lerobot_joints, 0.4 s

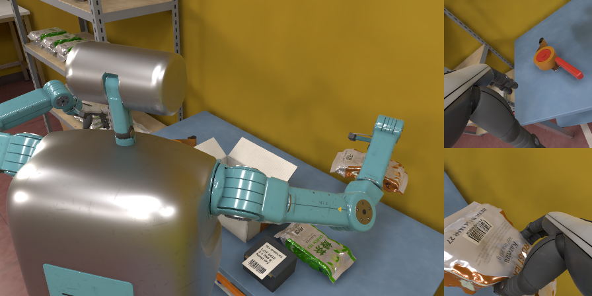R joints 46 52 -1 71 44 -79 -2, 547 -585 1008, 0 0 -100, 97 -26 0, 62, tips 15 4 124, 21 81 126, 5 82 125. L joints 51 76 -41 118 65 -66 30, 479 352 1018, 0 0 -100, -99 17 0, 96, tips 15 12 123, 21 -106 124, 4 -106 125. Torso joints 325. Base. Camera -490 -317 1707, 81 18 -56, 23 -97 2
{"right_j1.pos": 45.9, "right_j2.pos": 52.4, "right_j3.pos": -0.5, "right_j4.pos": 70.7, "right_j5.pos": 44.5, "right_j6.pos": -79.1, "right_j7.pos": -1.6, "right_grip.pos": 64, "right_thumb_x.pos": 15.4, "right_thumb_y.pos": 4.4, "right_thumb_z.pos": 124.2, "right_index_x.pos": 21.1, "right_index_y.pos": 80.7, "right_index_z.pos": 125.7, "right_middle_x.pos": 4.7, "right_middle_y.pos": 81.6, "right_middle_z.pos": 125.0, "left_j1.pos": 51.0, "left_j2.pos": 75.9, "left_j3.pos": -41.0, "left_j4.pos": 118.0, "left_j5.pos": 65.4, "left_j6.pos": -65.6, "left_j7.pos": 29.9, "left_grip.pos": 100, "left_thumb_x.pos": 15.2, "left_thumb_y.pos": 12.0, "left_thumb_z.pos": 123.1, "left_index_x.pos": 21.2, "left_index_y.pos": -105.6, "left_index_z.pos": 124.2, "left_middle_x.pos": 4.1, "left_middle_y.pos": -106.2, "left_middle_z.pos": 125.3, "t1.pos": 325.3, "forward.pos": 0.0, "left.pos": 0.0, "turn_left.pos": 0.0}

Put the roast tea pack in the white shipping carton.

{"right_j1.pos": 45.9, "right_j2.pos": 52.5, "right_j3.pos": -0.5, "right_j4.pos": 70.8, "right_j5.pos": 44.5, "right_j6.pos": -79.3, "right_j7.pos": -1.6, "right_grip.pos": 49, "right_thumb_x.pos": 15.2, "right_thumb_y.pos": 8.4, "right_thumb_z.pos": 124.4, "right_index_x.pos": 21.2, "right_index_y.pos": 78.0, "right_index_z.pos": 125.5, "right_middle_x.pos": 4.5, "right_middle_y.pos": 79.8, "right_middle_z.pos": 124.9, "left_j1.pos": 50.9, "left_j2.pos": 76.0, "left_j3.pos": -41.0, "left_j4.pos": 118.0, "left_j5.pos": 65.5, "left_j6.pos": -65.6, "left_j7.pos": 30.0, "left_grip.pos": 100, "left_thumb_x.pos": 15.1, "left_thumb_y.pos": 11.9, "left_thumb_z.pos": 123.1, "left_index_x.pos": 21.2, "left_index_y.pos": -105.6, "left_index_z.pos": 124.3, "left_middle_x.pos": 4.1, "left_middle_y.pos": -106.1, "left_middle_z.pos": 125.3, "t1.pos": 325.4, "forward.pos": -0.9, "left.pos": 28.6, "turn_left.pos": -10.9}
